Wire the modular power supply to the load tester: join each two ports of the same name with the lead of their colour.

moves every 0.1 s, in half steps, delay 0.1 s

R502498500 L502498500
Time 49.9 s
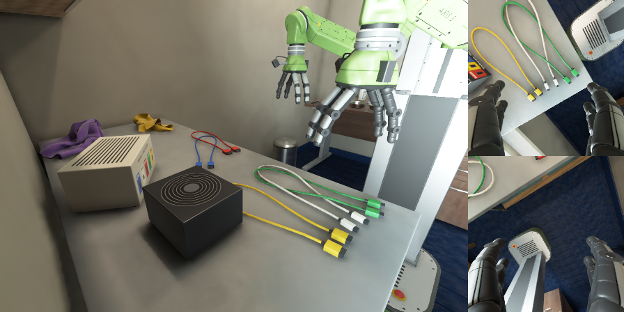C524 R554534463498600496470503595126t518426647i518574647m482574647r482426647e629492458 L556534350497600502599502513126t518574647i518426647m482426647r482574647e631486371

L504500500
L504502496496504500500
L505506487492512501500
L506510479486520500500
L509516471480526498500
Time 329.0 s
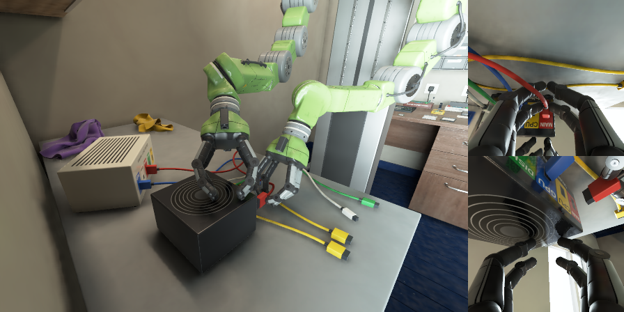C524 R496551329503570428600500503033t518477646i518526645m482524646r482476646e532505440 L518571350459580456573500431000t519508646i518492647m482489643r482511643e613517410

L495504490500504498500
L495504490502506498500
L497504492502506498500
L495502492500504498500
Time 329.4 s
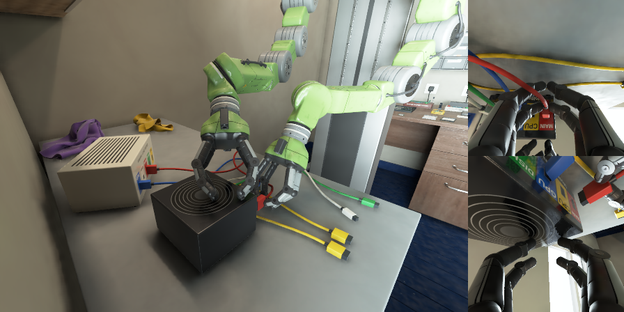C524 R496551329503570428600500503033t518478646i518526645m482525646r482475646e532505440 L517572349458580458571499429000t519508646i518492647m482489643r482511643e612517409

L495502492
L495502492500502500500
L495502492
L493500493
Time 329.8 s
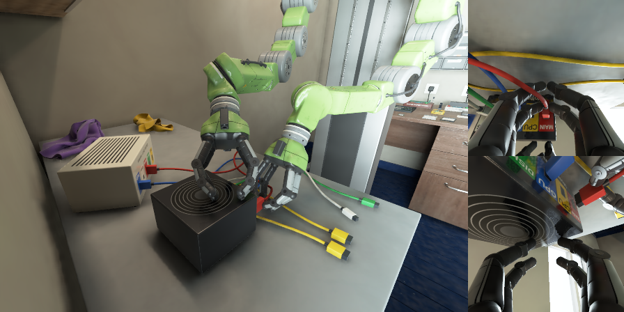C524 R496551329503570428600500503033t518478646i518526645m482525646r482475646e532505440 L516572347458580458569499428000t519508646i518492647m482489643r482511643e611517408

L493500495
L493500495
L495500492
R503528506 L493500493
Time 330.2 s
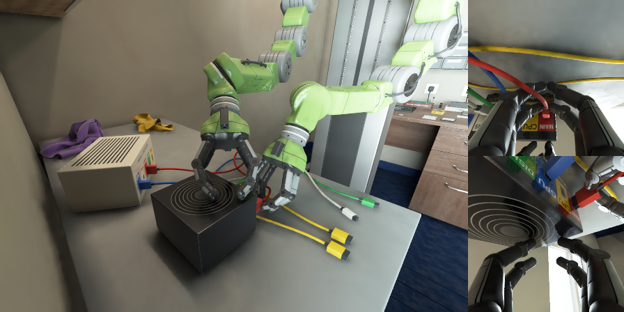C524 R496551329503570428600500503033t518477646i518526645m482525646r482475646e532505440 L515572346458581458569499428000t519508646i518492647m482489643r482511643e610517408

L491500491
R505528508 L491498491
L489496489
R505528508 L487494487
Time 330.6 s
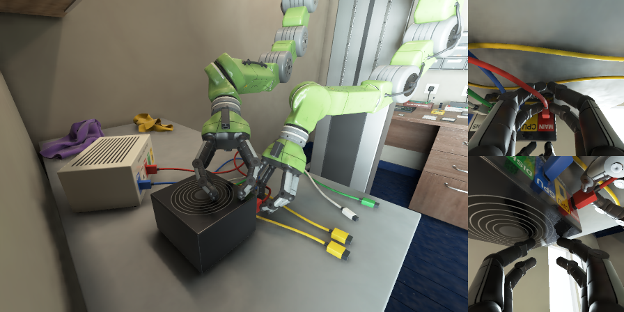C524 R496551329502570428600500503032t518476646i518525645m482525646r482475646e532506440 L515572345458581458569499428000t519508646i518492647m482489643r482511643e609516407

L486494485
R503528510 L486496485
hold
hold
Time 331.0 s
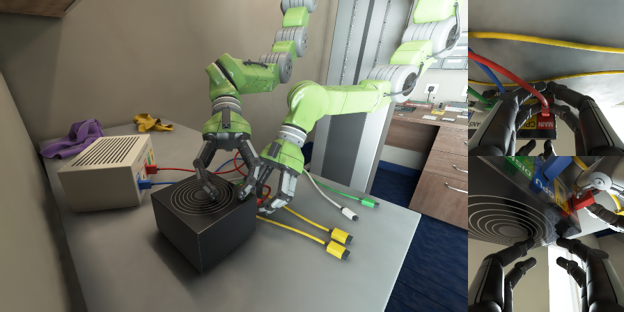C524 R496551329502569428600500503032t518476646i518524645m482525646r482475646e533506441 L513571344458581458569499428000t519508646i518492647m482488643r482511642e607516406

hold
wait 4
R501528506 L496502498
R498528504
L498504500
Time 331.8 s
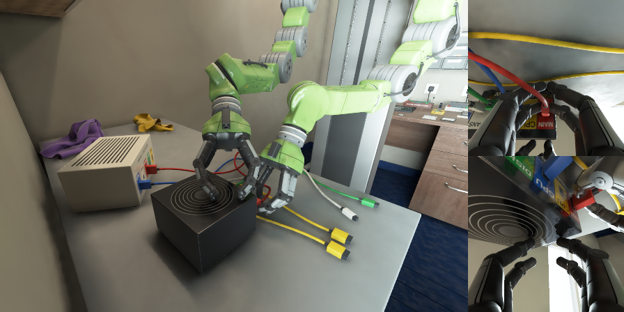C524 R496551329502569428600500503032t518476646i518525645m482525646r482475646e533506441 L513571344458580458569499428000t519508646i518492647m482488643r482511643e607516406

R498528504 L500504500
L500504500
R500528504
hold
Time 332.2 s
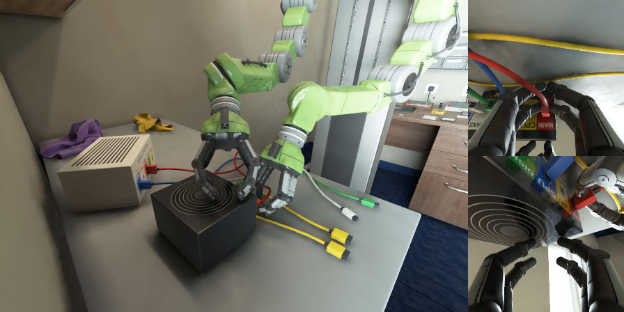C524 R496551329502570428600500503033t518477646i518526645m482525646r482475646e532505440 L513572344458580458569499428000t519508646i518492647m482488643r482511643e607516406

hold
L498502498498500500500
R503528506 L495502494496500502500
L493502493
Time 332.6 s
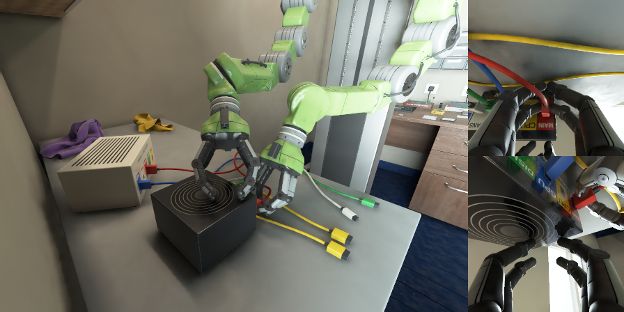C524 R496551329503570428600500503032t518477646i518526645m482525646r482475646e532505440 L513572344457580457569498428000t519508646i518492647m482488643r482511643e607516406

R503528506 L493500493
R503528508 L491500491
hold
L491498491
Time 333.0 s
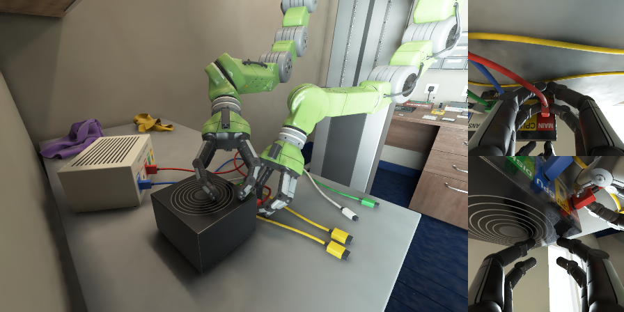C524 R496551329502569428600500503032t518476646i518525645m482525646r482475646e532506440 L513572343457579457569498428000t519508646i518492647m482488643r482510642e607516406

L489498489
hold
hold
R501528506 L493500493
R498528504 L495500494
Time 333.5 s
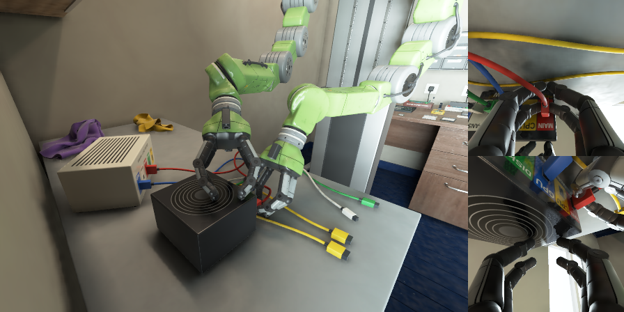C524 R496551329502569428600500503032t518476646i518524645m482525646r482475646e533506440 L513572343457579457569498428000t519508646i518492647m482488643r482510642e607516406

hold
L493502495
hold
hold
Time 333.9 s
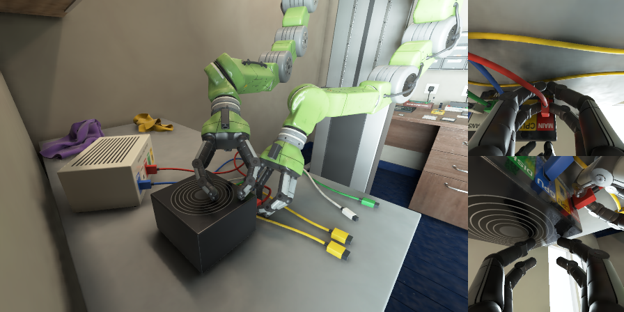C524 R496551329502570428600500503032t518477646i518525645m482525646r482475646e532506440 L513572343457579457569498428000t519508646i518492647m482488643r482510642e607516406

L496500496
R500528504 L498500498
L498502498
R500528504
hold
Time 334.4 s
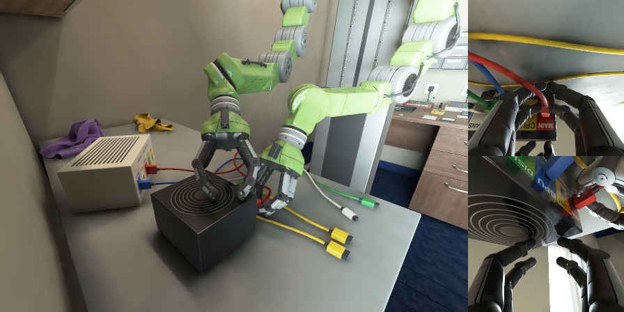C524 R496551329502570428600500503032t518477646i518526645m482525646r482475646e532505440 L513572344457579457569498428000t519508646i518492647m482488643r482511642e608516406

hold
Lt500518500i500491499m500491499r500508498
Lm500492498
Li500490500m500492498r500508498
Li500488501m500493501r500509502
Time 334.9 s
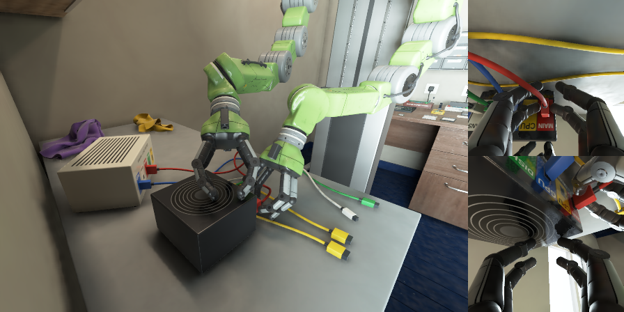C524 R496551329503570428600500503033t518477646i518526645m482525646r482475646e532505440 L513572343457579457569498428023t519524647i518486646m482482641r482516640e607516406

Li500490501m500499504r500502504
Lm500504503r500497503
Lm500505503r500495503
Lm500502502r500498503
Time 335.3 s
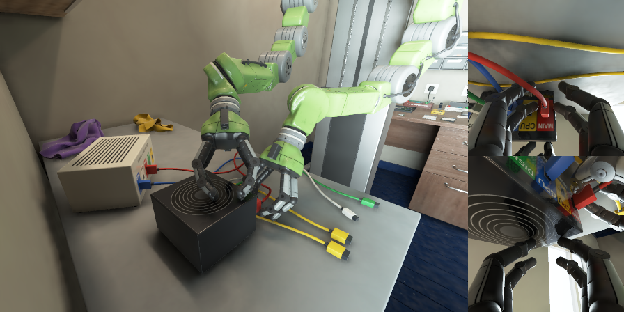C524 R496551329503570428600500503033t518477646i518526645m482525646r482475646e532505440 L513572343457579457569498428035t519526646i518475647m482481644r482519644e607516406

Li500499500m500500502
hold
hold
L500500502502498498500
L503498506504498498500
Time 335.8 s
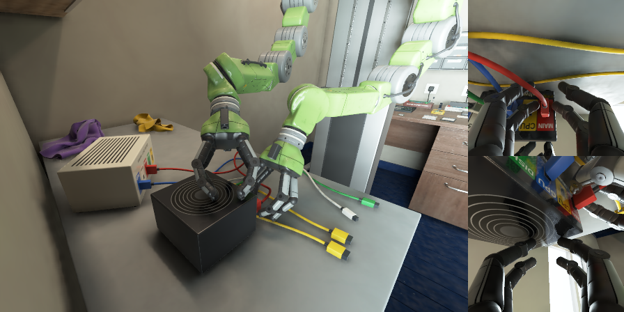C524 R496551329503570428600500503033t518477646i518526645m482525646r482475646e532505440 L513572343457579457569498428037t519526646i518474647m482482646r482518647e607516406

L505496508506498495500
L509496509507496493500
L509496511509496493500
L509496513509496493500
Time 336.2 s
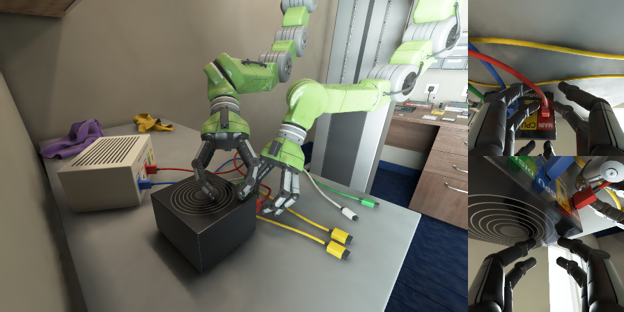C524 R496551329503570428600500503033t518477646i518526645m482525646r482475646e532505440 L514571345461583459571499430037t519526646i518474647m482482646r482518647e607515406

L507496509507496493500
L505498508506498495500
L502498504504498498500
L502500504504498498500
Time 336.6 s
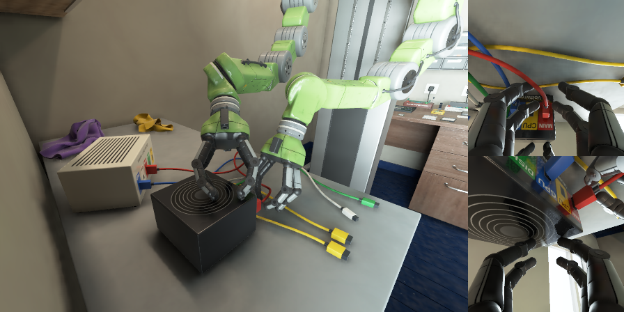C524 R496551329503570428600500503033t518477646i518526645m482525646r482475646e532505440 L516570348465586462573500431037t519526646i518474647m482482646r482518647e606514406

hold
hold
hold
Lm500516495r500484495
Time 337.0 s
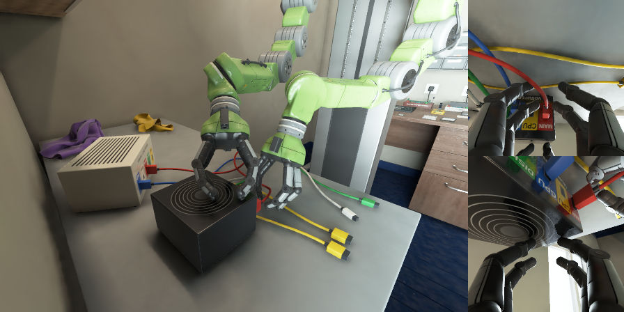C524 R496551329503570428600500503033t518477646i518526645m482525646r482475646e532505440 L516570348466586463573500432037t519526646i518474647m482482646r482518647e606514406

Lm500518493r500482493
Lm500517492r500483492
Lm500517491r500483491
hold
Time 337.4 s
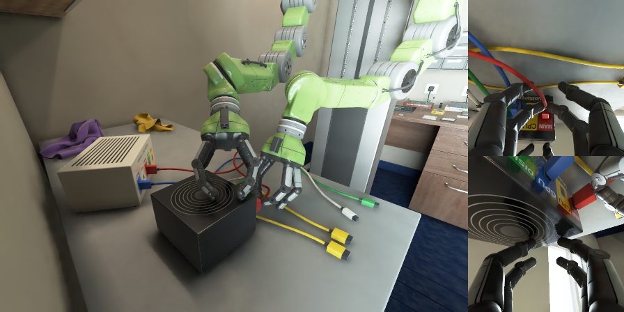C524 R496551329503570428600500503033t518477646i518526645m482525646r482475646e532505440 L516570348466586463573500432037t519526646i518474647m482491643r482508643e606514406

Lr500483491
Lm500517491
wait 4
L498502498
R503528506 L498500496
L495498494
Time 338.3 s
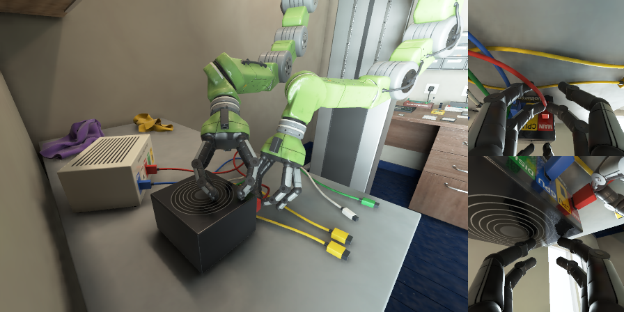C524 R496551329503570428600500503033t518477646i518526645m482525646r482475646e532505440 L516570348466587463573500432037t519526646i518474647m482492643r482508643e606514406

R505528508 L493496493
L491496489
R505528510 L487496487
L484494484
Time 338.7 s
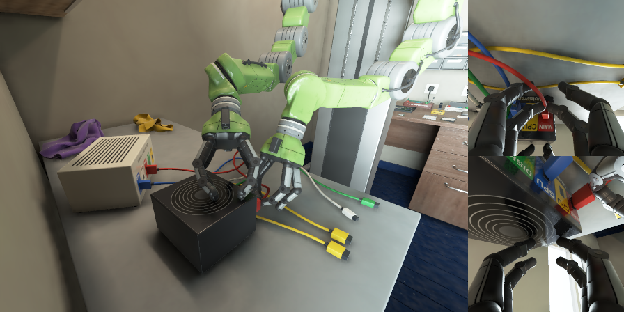C524 R496551329502569428600500503032t518476646i518525645m482525646r482475646e533506440 L516570348466587464573500431037t519526646i518474647m482492643r482508643e605514406

L484492482
hold
hold
L489494487
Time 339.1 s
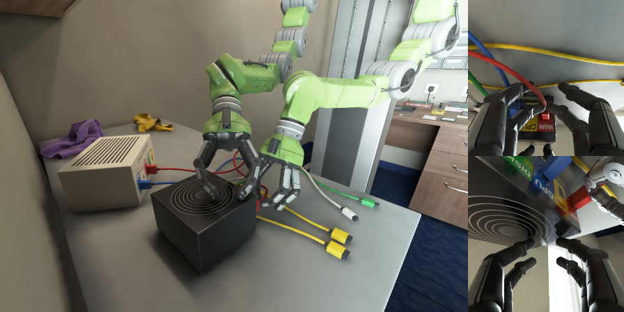C524 R496551329502569428600500503032t518475646i518523645m482525646r482475646e533506441 L515571347466587464573500431037t519526646i518474647m482492643r482508643e604513405

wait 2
R501530506 L491494491
R498530504 L495496494
R498528504 L498498498
R498528502 L500500502
hold
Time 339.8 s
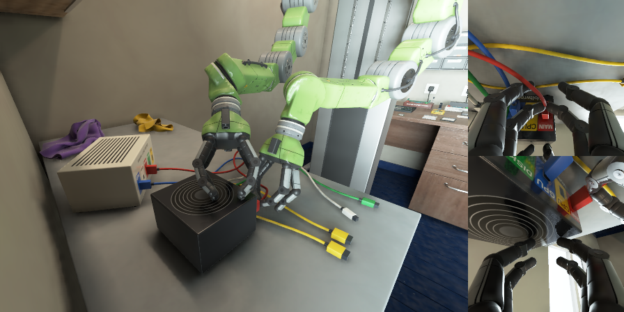C524 R496551329502570428600500503032t518477646i518525645m482525646r482475646e532506440 L515570347466587464573500432037t519526646i518474647m482492643r482508643e605514405

L500500500
L500500500
hold
Lt500498500i500502500m500493502r500507502
Lm500480504r500521504
R500526504 Lm500477504r500524504
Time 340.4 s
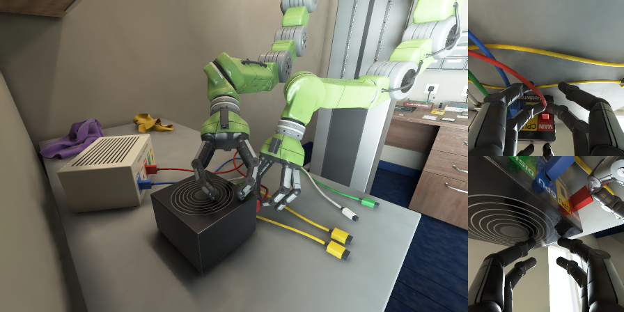C524 R496551329503570429600500504033t518477646i518526645m482525646r482475646e532505440 L516570347466586463573500432036t519526646i518474647m482491643r482509643e605514405

R500512504 Lm500486502r500513502
R500492504502502500500 Lm500498500r500501500
R501460508502504498500 Lm500504500r500496500
R502432518501506494500
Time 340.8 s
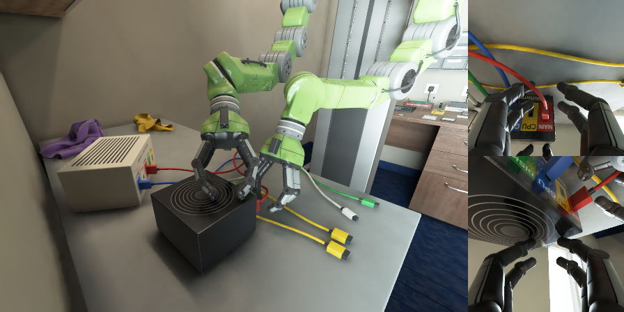C524 R496551329502571429600500503033t518476646i518526646m482525646r482475646e532505440 L515571347466587463573500432033t519524646i518476647m482472647r482528647e605514406

R500438552504512485500t500498500i500501500m500501500r500499500 Lr500498500
R497464587507518475500 L505494506
R495488603509522471500 L504484504
R493504605509522471500 L502470504502498500500
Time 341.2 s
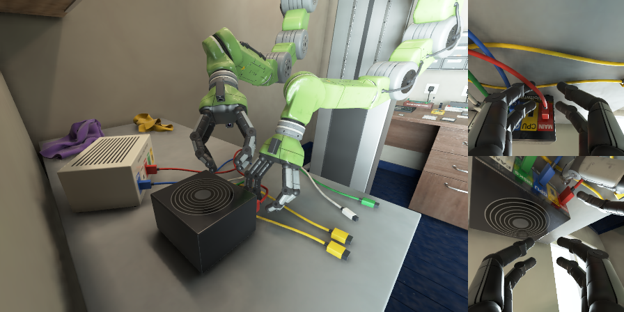C524 R495540339503573431599490494036t519474646i518526646m482525646r482475646e534507447 L516570347466587464573500432033t519524646i518476647m482476647r482524647e606514406

R493512605509522471500 L502448502504494500500
R493512603511524471500 L508430499506488499500
R494508595511522475500 L523436485514472500500
R495506585510520477500 L539456472522454502500
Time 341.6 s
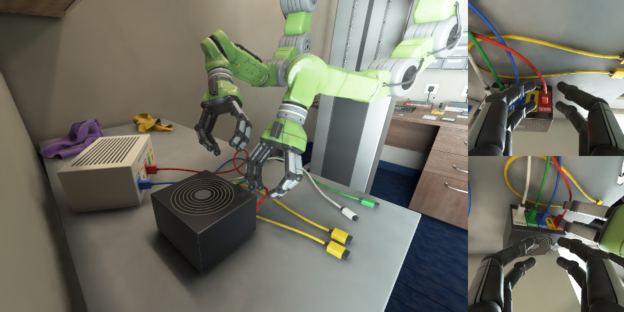C524 R494542361507576435592470476036t519474646i518526646m482526646r482475646e537511460 L516560347467587464576502435033t519524646i518476647m482476647r482524647e606511406

R498508573508516481500 L546480459528444501500
R498506557506512485500 L547500455528440501500
R498504540505510489500 L549510452526438499500
R497502528503506492500 L549510452522436498500
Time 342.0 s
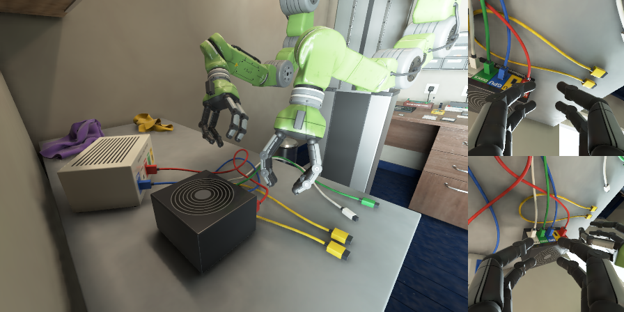C524 R493543376510578438584460463036t519474646i518526646m482526646r482475646e540512468 L525555340478593471594512469033t519524646i518476647m482476647r482524647e603506401

R500502516 L549508452520436496500
R501500508502500498500 L549510454518436496500
L547510455515436494500
L547510455513436493500
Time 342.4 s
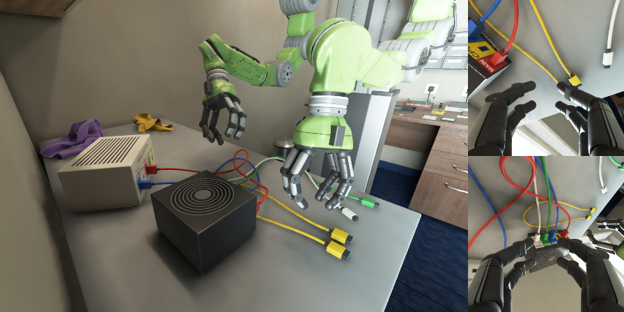C524 R492544380511578439581458460036t519474646i518526646m482526646r482475646e540512470 L536558330492597479598512517033t519524646i518476647m482476647r482524647e600501393

R502500500 L544508459511440493500
L538510464509448493500
L531516472505458493500
L522520481501466494500
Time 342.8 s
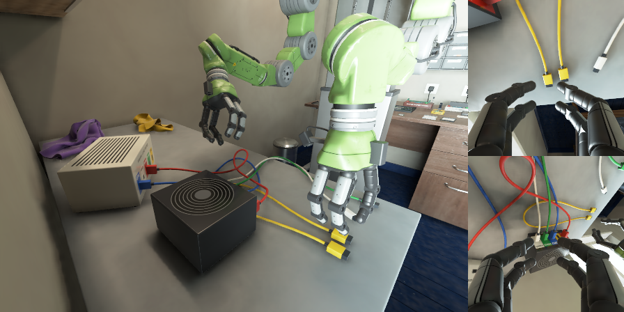C524 R492544380511578439581458460036t519474646i518526646m482526646r482475646e540512470 L545560321505599487581503558033t519524646i518476647m482476647r482524647e596496384

L513522491502478496500
L504520498500490498500
L502512502500496500500
hold
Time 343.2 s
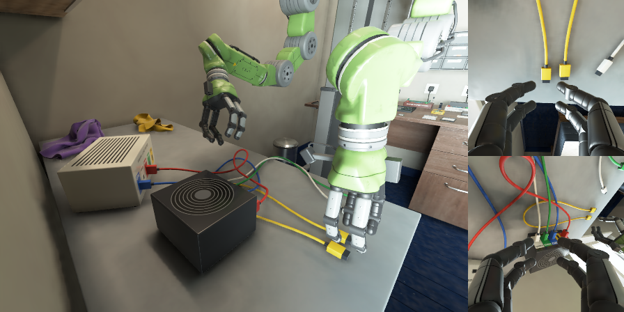C524 R492544380511579439581458460036t519474646i518526646m482526646r482475646e540512470 L548565318510599490570500572033t519524646i518476647m482476647r482524647e595495381

hold
hold
hold
L502496504
hold
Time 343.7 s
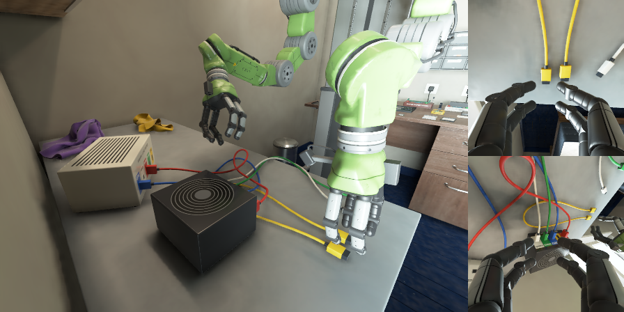C524 R492544380511578439581458460036t519474646i518526646m482526646r482475646e540512470 L549566318510599491569500572033t519524646i518476647m482476647r482524647e595495381

hold
hold
L502516498i500501500m500502500r500498500
L501534494t500493498i500511497m500512497r500489497
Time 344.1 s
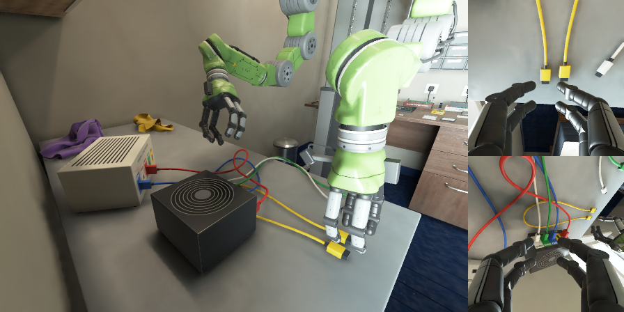C524 R492544380511578439581458460036t519474646i518526646m482526646r482475646e540512470 L549565319510599491569500572033t519524646i518476647m482476647r482524647e595495381

L499544494498498500500t500498500i500502500m500503500r500497500
L500544496t500495499i500507498m500508498r500493498
L502534500t500488497i500517494m500517494r500483494
L502520502t500500501i500498501m500497501r500503501
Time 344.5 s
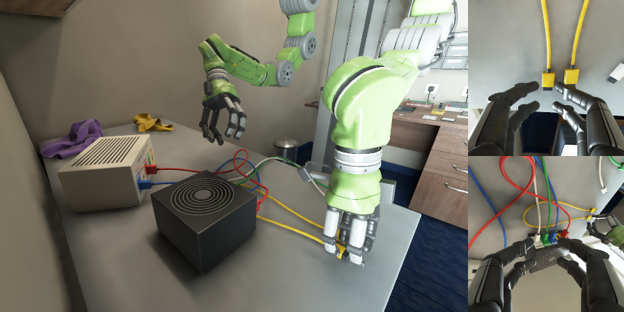C524 R492544380511579439581458460036t519474646i518526646m482526646r482475646e540512470 L548574317511599490569500573023t519520646i518481646m482482646r482518646e594498379

L502508502
L502508504t500504502i500492503
Lm500495501
Li500496501
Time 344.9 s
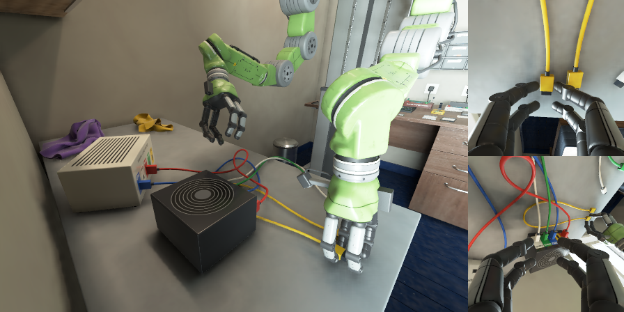C524 R492544380511578439581458460036t519474646i518526646m482526646r482475646e540512470 L548576317510599490569500573022t519519646i518481646m482481647r482519646e593498379

Rt500502500i500498500m500498500r500502500 Lt500499501i500501501m500503500r500497500
Rt500505500i500496500m500496500r500504500 Lt500495500i500504500m500505500r500495500
Rm500496500 Lm500505500r500495500
Rt500504500i500496500m500496500r500504500 Lt500494500i500505500m500505500r500495500
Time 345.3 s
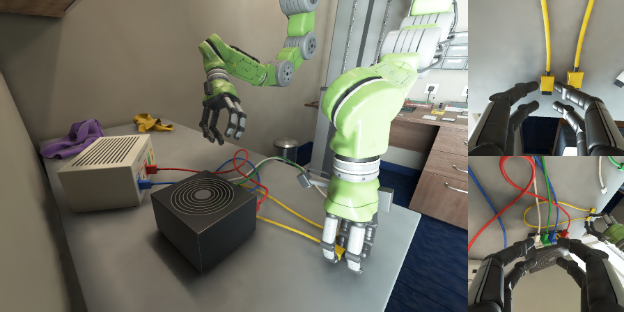C524 R492544380511578439581458460033t519476646i518525646m482524646r482476646e540512470 L548576317510599490569500572022t519519647i518481647m482482647r482518647e593498379

Rm500496499r500503499 Lt500499500i500501500m500506500r500495500
Rt500510497i500486496m500486496r500514496 Lr500495500
Rt500501500i500499500m500499500r500501500 Lm500506500r500495500
Rt500506498i500491498m500492498r500509498 Lm500506500r500495500
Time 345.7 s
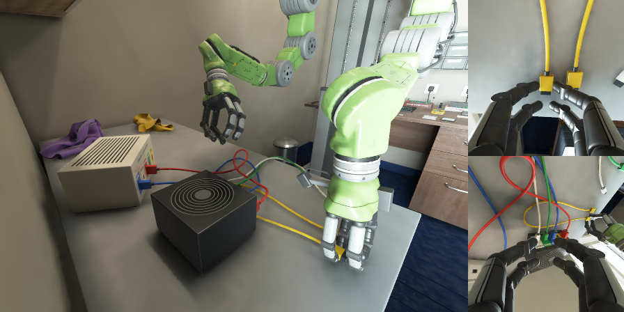C524 R492544380511578439581458460020t519482646i518518645m482517645r482483645e540512470 L548576317510599490569500572019t519517647i518483647m482488647r482513647e593498379

Rt500495501i500505502m500506502r500494502 Lm500506500r500495500
Lr500494500
Rt500496502 Lt500487495i500518493m500517491r500483491
Rr500497501 Lt500475487i500534481m500532477r500468478
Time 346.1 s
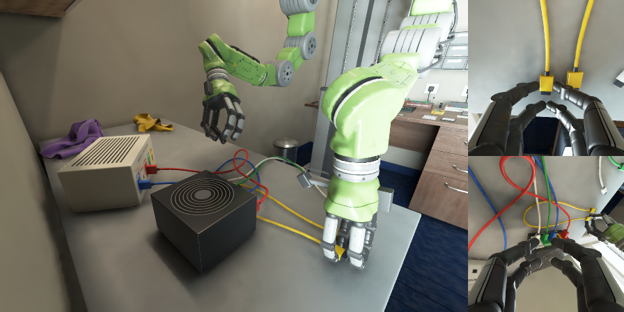C524 R492544380511578439581458460020t519481646i518517646m482517646r482483646e540512470 L548576317510599490569500572019t519517647i518483647m482494647r482508647e593498379

L502504502t500466480i500545469m500542464r500459465
R506500497499498494500 L502492502500502500500i500543470r500460467
R511498495497496488500 L500476504500504502500t500468481m500540466
R513496493494494485500 L493456511501512506500t500471483i500541473m500538470r500463471
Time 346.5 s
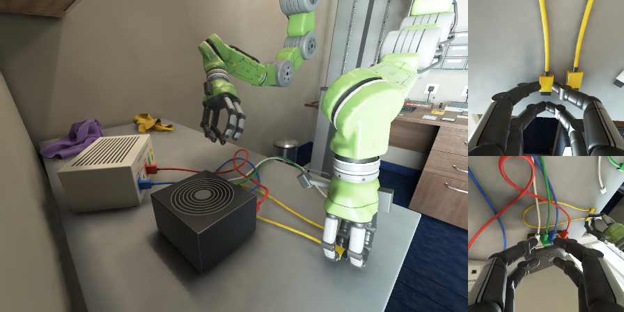C524 R493544380513578439581456461023t519480647i518519646m482519646r482480647e540512470 L549576317510599490569500572014t519515646i518485646m482496645r482505645e593498379

R517496492494492481500 L484446520503524512500t500477488i500534481m500531478r500470479
R523498489493490477500 L471450531504536518500t500483493i500526488m500523486r500477487
R525498487493488475500 L462460540504544520500t500481491i500529486m500526483r500474484
R525498485495488470500 L457466545502546522500t500477489i500533482m500530479r500470480
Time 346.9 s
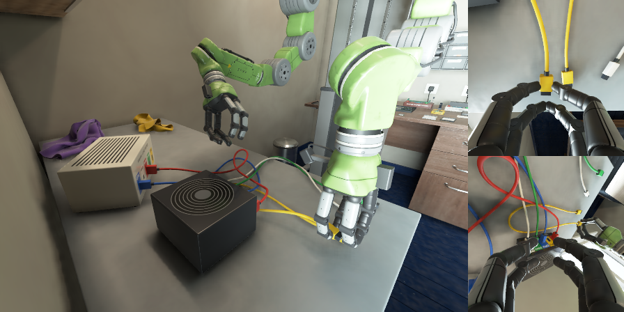C524 R497543377527573437576444467023t519480647i518519646m482519646r482480647e537510468 L544566321500600491580505560015t519515646i518485646m482496646r482505645e597497383

R526498483494486466500 L455466545501548524500t500474486i500537478m500534475r500466476
R528498483492486467500 L457466545499548524500t500471484i500541474m500538471r500463472
R528498483493486469500 L459466545496546523500t500468481i500544469m500540466r500460467
R528500483495486472500 L459468545494544523500i500544470
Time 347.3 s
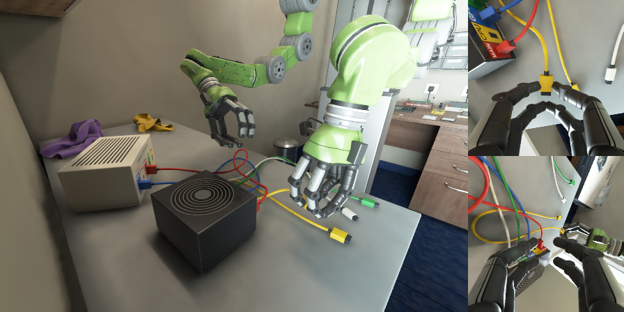C524 R503543374549561438563426477023t519480647i518519646m482519646r482480647e531508463 L534559330481598494594520529014t519515646i518485646m482496645r482505645e601499389

R528500483495488474500 L456468543493544525500m500540467
R526504483496490480500 L460472541490542523500
R526508483496494486500 L466474536490536521500
R524508483499496490500 L473478531492528519500
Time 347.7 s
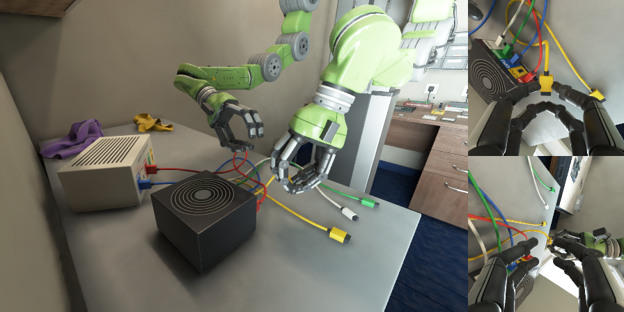C524 R509543370565548441550415485023t519480647i518519646m482519646r482480647e526506458 L525552339463593497593536496014t519515646i518485646m482496645r482505645e604502394

R523508485499496492500 L479482524494522515500
R517506488 L484488518495518511500t499471483i500541473m500538470r500463471
R513508493500500498500 L489492511497512506500t499474486i500538477m500535475r500466476
R508504495 L497496506498506504500t500477489i500534481m500531479r500470480
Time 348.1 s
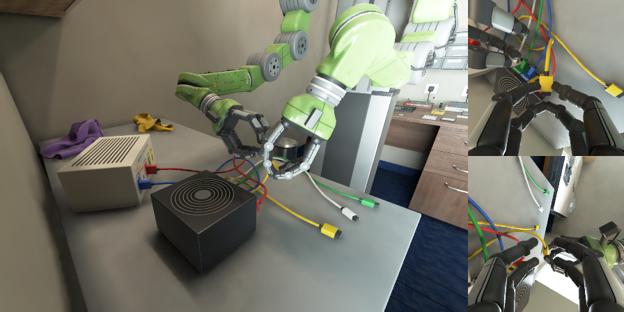C524 R513545366569544443545412487023t519480647i518519646m482519646r482480647e525505455 L519548344453588499586545478014t519515646i518485646m482496645r482505645e605503396

R504500500 Lt500480491i500530485m500527483r500474484
L502498502t501486494i500522490m500520489r500481489
Lt500485494
hold
